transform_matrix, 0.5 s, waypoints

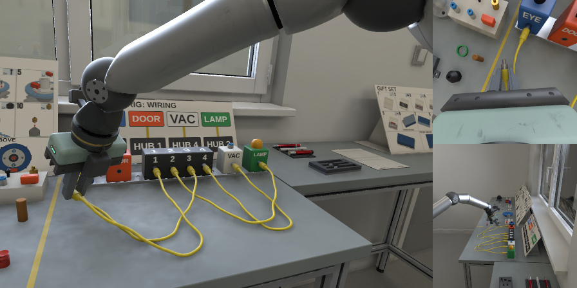R 612 -525 53, 27 -37 -89, -88 -48 -7, 13. Camera 573 4 296, -39 -88 -27, -92 38 9
matrix: 0.399 -0.877 0.269 0.612 -0.797 -0.477 -0.370 -0.525 0.453 -0.066 -0.889 0.053; gripper: 0.013

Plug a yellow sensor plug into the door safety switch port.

matrix: 0.063 -0.965 0.255 0.560 -0.894 -0.168 -0.415 -0.562 0.444 -0.201 -0.873 0.070; gripper: 0.000
